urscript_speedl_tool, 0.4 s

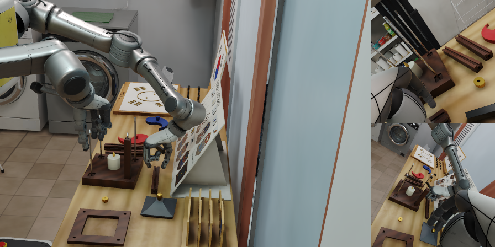R -210 541 1076, 1 100 0, 34 0 94, 45, tips 14 20 134, 26 81 135, 7 81 135, -11 43 71. L -64 808 1438, 0 100 0, 100 0 0, 18, tips 15 -27 134, 16 -74 135, 7 -47 80, -11 -43 71. Base. Camera 842, 2 41 91, 100 -4 0

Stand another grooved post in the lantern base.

speedl(in_tool([0.000, 0.000, 0.000, 0.00, 0.00, 0.00]), a=5) # right
rq_move(143) # right
set_thumb([0.000, 0.000, 0.000]) # right
set_index([0.000, 0.000, 0.000]) # right
set_middle([0.000, 0.000, 0.000]) # right
set_ring([0.000, 0.000, 0.000]) # right
speedl(in_tool([0.000, 0.000, 0.040, 0.00, 0.00, 0.00]), a=5) # left
rq_move(212) # left
set_thumb([0.000, 0.000, 0.000]) # left
set_index([0.000, 0.000, 0.000]) # left
set_middle([0.000, 0.000, 0.000]) # left
set_ring([0.000, 0.000, 0.000]) # left
set_base([0.000, 0.000, 0.000])
